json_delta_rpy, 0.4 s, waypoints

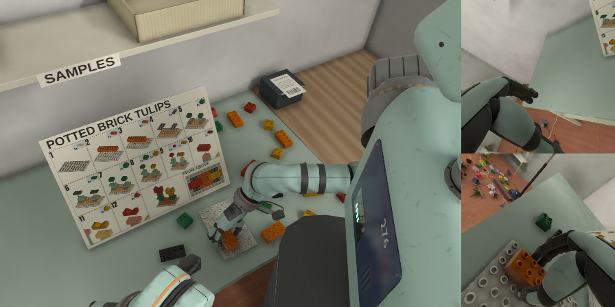R 272 -204 783, 0 1 -100, 80 60 1, 39, tips 12 13 104, 20 64 105, 5 65 105. L 386 123 1060, 0 0 -100, -100 0 0, 81, tips 13 10 103, 18 -89 104, 3 -90 105. Base. Camera 226 253 1630, 7 -66 -75, -99 -16 4

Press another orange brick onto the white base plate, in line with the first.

{"right": {"position": {"x": -6.2, "y": -2.1, "z": 31.2}, "rotation": {"roll": -0.1, "pitch": 0.0, "yaw": 8.4}, "grip": 0.52, "thumb": {"thumb_x": 0.0, "thumb_y": -3.0, "thumb_z": 0.0}, "index": {"index_x": 0.0, "index_y": 4.0, "index_z": 0.0}, "middle": {"middle_x": 0.0, "middle_y": 3.0, "middle_z": 0.0}}, "left": {"position": {"x": 0.1, "y": 0.0, "z": -0.1}, "rotation": {"roll": 0.0, "pitch": -0.1, "yaw": 0.0}}}
